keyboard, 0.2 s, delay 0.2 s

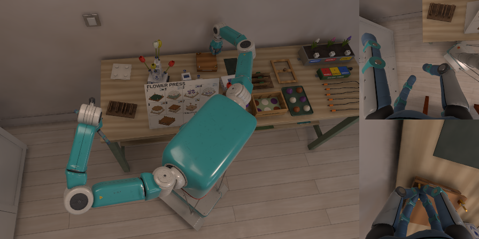R 300 1332 1197, 0 100 -2, -38 -1 -92, 1, tips 0 -7 121, 8 0 122, 0 8 122, -8 0 123. L -335 980 445, -25 94 21, 64 0 76, 24, tips 0 19 123, 94 0 110, 0 -18 123, -96 0 108. Base. Camera 1390, 4 89 45, 100 -4 0

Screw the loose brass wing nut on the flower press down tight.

R> f4 e17 x1 thumb 0 2 -1 index -3 0 -2 middle 0 -3 -2 ring 4 0 -2
